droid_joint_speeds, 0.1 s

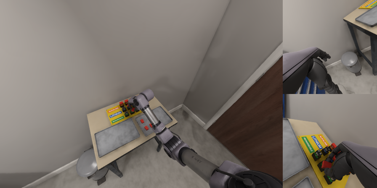R joints 31 12 90 22 -84 -13, 623 -322 82, 1 1 -100, 97 26 1, 7, tips 14 30 124, 22 60 125, 5 44 64, -12 42 56, -27 39 51. L joints -5 11 133 8 -90 8, 414 302 58, 0 0 -100, -100 0 0, 96, tips 15 12 123, 26 -105 124, 5 -106 125, -16 -106 122, -40 -102 103. Torso joints 455. Base. Head -41 45. Camera 221 -54 722, 53 -47 -70, -66 -75 0

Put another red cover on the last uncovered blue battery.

[0.35, -0.54, -0.66, -1.25, 0.34, 0.98, 1.00, 0.000, 0.000, 0.000, 0.000, 0.000, 0.000, 0.000, 0.000, 0.000, 0.000, 0.000, 0.000, 0.000, 0.000, 0.000, 0.00, 0.01, 0.00, 0.00, 0.00, 0.00, 0.00, 0.000, 0.000, 0.000, 0.000, 0.000, 0.000, 0.000, 0.000, 0.000, 0.000, 0.000, 0.000, 0.000, 0.000, 0.000, 0.000, 0.000, 0.000, 0.00, 0.00, 0.00]
